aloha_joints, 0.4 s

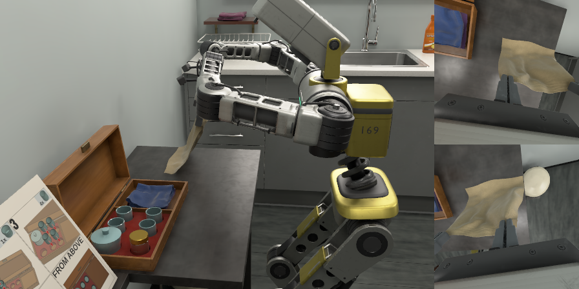R joints 107 66 -94 106 -81 89 -142, 441 -299 967, 14 10 -99, 4 -99 -9, 3. L joints 98 -9 -83 75 82 -93 82, 432 -139 968, 25 -5 -97, -4 -100 4, 1. Torso joints 336. Base. Camera 178 1212 1452, 13 -91 -38, -99 -13 -3
[1.705, -0.165, -1.449, 1.312, 1.425, -1.626, 1.436, 0.01, 1.859, 1.157, -1.647, 1.847, -1.421, 1.553, -2.480, 0.02, 0.336, 0.000, 0.000, 0.000]

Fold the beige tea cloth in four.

[1.773, -0.092, -1.364, 1.405, 1.541, -1.694, 1.416, 0.00, 1.941, 1.139, -1.581, 1.886, -1.315, 1.682, -2.412, 0.05, 0.336, 0.000, 0.000, 0.000]
